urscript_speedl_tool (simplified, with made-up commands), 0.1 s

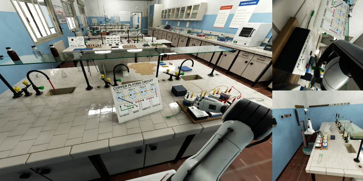R 537 598 641, 14 46 88, -98 -6 18, 0, tips 25 53 154, 26 80 157, 9 64 89, -15 61 79, -31 59 72. Base. Camera 1599, 0 58 81, 100 0 0

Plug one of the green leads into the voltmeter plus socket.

speedl(in_tool([0.000, 0.000, 0.000, 0.00, 0.00, 0.00]), a=5)
rq_move(254)
set_thumb([0.000, 0.000, 0.000])
set_index([0.000, 0.000, 0.000])
set_middle([0.000, 0.000, 0.000])
set_ring([0.000, 0.000, 0.000])
set_little([0.000, 0.000, 0.000])
set_base([0.000, 0.000, 0.00])
